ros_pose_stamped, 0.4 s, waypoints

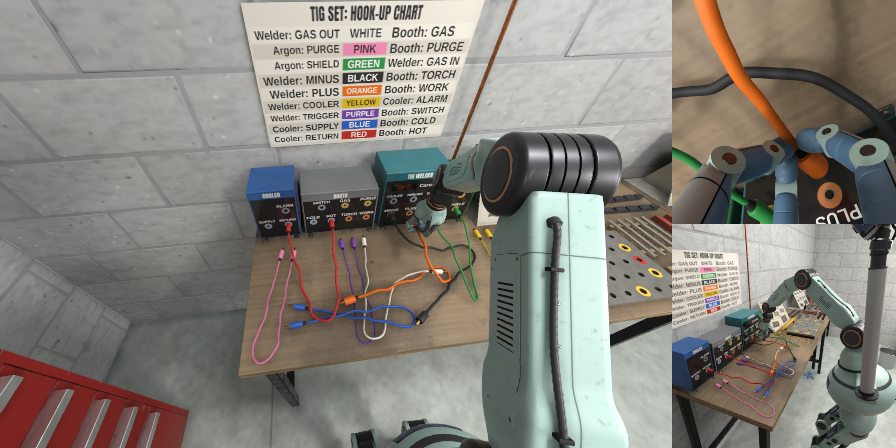R 581 -168 63, 21 0 -98, 85 50 18, 4, tips 0 1 144, 14 12 145, -8 7 144. Base. Head -8 46. Camera 52 199 685, 69 -10 -72, -14 -99 0
pose: {position: {x: 0.5811, y: -0.1678, z: 0.0626}, orientation: {x: 0.496, y: 0.862, z: 0.054, w: 0.091}}
gripper: {position: 0.0035}
thumb: {thumb_x: 0.0000, thumb_y: 0.0008, thumb_z: 0.1445}
index: {index_x: 0.0141, index_y: 0.0117, index_z: 0.1455}
middle: {middle_x: -0.0075, middle_y: 0.0068, middle_z: 0.1442}
base: {forward: 0.0000, left: 0.0000, turn_left: 0.000}
head: {pan: -0.138, tilt: 0.803}

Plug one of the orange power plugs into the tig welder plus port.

pose: {position: {x: 0.5889, y: -0.1678, z: 0.0678}, orientation: {x: 0.519, y: 0.842, z: 0.070, w: 0.128}}
gripper: {position: 0.0233}
thumb: {thumb_x: 0.0000, thumb_y: 0.0220, thumb_z: 0.1278}
index: {index_x: -0.0155, index_y: -0.0088, index_z: 0.1228}
middle: {middle_x: 0.0173, middle_y: -0.0102, middle_z: 0.1223}
base: {forward: -0.0002, left: -0.0002, turn_left: -0.001}
